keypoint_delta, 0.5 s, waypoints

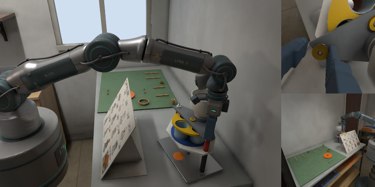R 255 510 624, 0 100 0, 39 0 92, 39. Base. Camera 733, -1 49 87, 100 1 0

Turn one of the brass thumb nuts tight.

R503500496493499524510499477 B501499500
